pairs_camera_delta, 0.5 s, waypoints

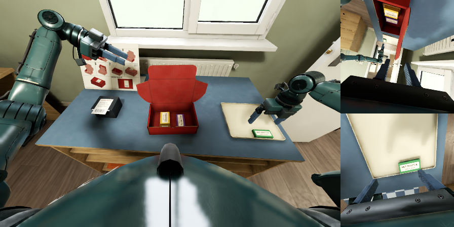R 431 35 521, 0 64 77, 100 3 -2, 109. L -186 -216 445, 87 30 40, -3 -76 65, 40. Base. Head 0 50. Camera 533, 0 -64 -77

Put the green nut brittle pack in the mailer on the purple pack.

R: position x=+45 y=+14 z=+7 rotation rx=+0.1 ry=+0.3 rz=+0.4 | L: position x=+0 y=+0 z=+0 | head pan=-0.1 tilt=+0.0
